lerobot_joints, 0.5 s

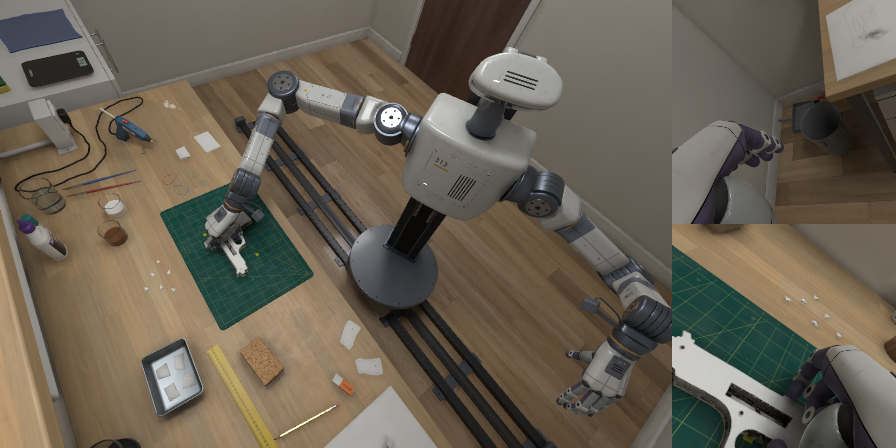R joints 59 85 -76 100 -125 44 -123, 527 -511 17, 5 7 -100, 92 -40 2, 23, tips 17 20 106, 17 73 107, 6 45 64, -10 42 58, -22 41 52. L joints 1 69 27 121 70 -90 20, 445 439 190, 0 0 -100, -100 0 0, 96, tips 15 12 123, 21 -106 124, 4 -106 125, -13 -107 122, -28 -104 102. Torso joints 571. Base. Camera 838 -64 948, -51 -17 -84, -49 87 12
{"right_j1.pos": 58.9, "right_j2.pos": 84.9, "right_j3.pos": -76.1, "right_j4.pos": 100.3, "right_j5.pos": -125.0, "right_j6.pos": 44.0, "right_j7.pos": -123.3, "right_grip.pos": 24, "right_thumb_x.pos": 16.6, "right_thumb_y.pos": 20.3, "right_thumb_z.pos": 106.5, "right_index_x.pos": 16.6, "right_index_y.pos": 72.8, "right_index_z.pos": 107.3, "right_middle_x.pos": 6.4, "right_middle_y.pos": 44.6, "right_middle_z.pos": 64.2, "right_ring_x.pos": -9.7, "right_ring_y.pos": 42.1, "right_ring_z.pos": 57.5, "right_little_x.pos": -21.7, "right_little_y.pos": 41.1, "right_little_z.pos": 52.1, "left_j1.pos": 0.9, "left_j2.pos": 68.7, "left_j3.pos": 27.0, "left_j4.pos": 121.1, "left_j5.pos": 69.7, "left_j6.pos": -89.7, "left_j7.pos": 19.8, "left_grip.pos": 100, "left_thumb_x.pos": 15.0, "left_thumb_y.pos": 12.0, "left_thumb_z.pos": 123.1, "left_index_x.pos": 21.1, "left_index_y.pos": -105.6, "left_index_z.pos": 124.2, "left_middle_x.pos": 4.0, "left_middle_y.pos": -106.2, "left_middle_z.pos": 125.3, "left_ring_x.pos": -12.5, "left_ring_y.pos": -106.9, "left_ring_z.pos": 121.5, "left_little_x.pos": -28.1, "left_little_y.pos": -104.4, "left_little_z.pos": 102.2, "t1.pos": 571.4, "forward.pos": 0.0, "left.pos": 0.0, "turn_left.pos": 0.0}

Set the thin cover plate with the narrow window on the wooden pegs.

{"right_j1.pos": 58.7, "right_j2.pos": 84.6, "right_j3.pos": -76.2, "right_j4.pos": 100.0, "right_j5.pos": -125.3, "right_j6.pos": 43.8, "right_j7.pos": -123.1, "right_grip.pos": 8, "right_thumb_x.pos": 16.5, "right_thumb_y.pos": 23.6, "right_thumb_z.pos": 105.4, "right_index_x.pos": 17.5, "right_index_y.pos": 69.3, "right_index_z.pos": 106.5, "right_middle_x.pos": 6.5, "right_middle_y.pos": 44.7, "right_middle_z.pos": 64.2, "right_ring_x.pos": -9.8, "right_ring_y.pos": 41.8, "right_ring_z.pos": 57.7, "right_little_x.pos": -21.3, "right_little_y.pos": 40.7, "right_little_z.pos": 52.7, "left_j1.pos": 0.9, "left_j2.pos": 68.7, "left_j3.pos": 27.0, "left_j4.pos": 121.1, "left_j5.pos": 69.7, "left_j6.pos": -89.7, "left_j7.pos": 19.8, "left_grip.pos": 100, "left_thumb_x.pos": 15.0, "left_thumb_y.pos": 11.9, "left_thumb_z.pos": 123.1, "left_index_x.pos": 21.1, "left_index_y.pos": -105.6, "left_index_z.pos": 124.2, "left_middle_x.pos": 4.0, "left_middle_y.pos": -106.2, "left_middle_z.pos": 125.3, "left_ring_x.pos": -12.6, "left_ring_y.pos": -106.9, "left_ring_z.pos": 121.5, "left_little_x.pos": -28.2, "left_little_y.pos": -104.3, "left_little_z.pos": 102.2, "t1.pos": 571.4, "forward.pos": 0.0, "left.pos": 0.0, "turn_left.pos": 0.0}
